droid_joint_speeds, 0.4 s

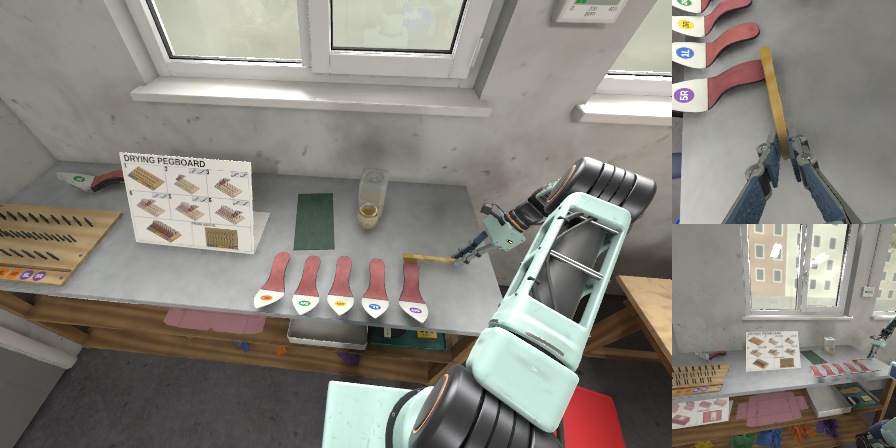R joints 34 70 2 63 22 74 49, 519 -194 39, -13 54 -83, 99 -2 -17, 13. Torso joints 405. Base. Head 6 49. Camera -1 143 758, 65 7 -75, 10 -99 0

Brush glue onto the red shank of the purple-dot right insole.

[0.49, -0.54, 0.27, 1.18, 0.14, -0.84, -0.77, 0.93, 0.000, 0.000, 0.000, 0.000, 0.00, 0.00]
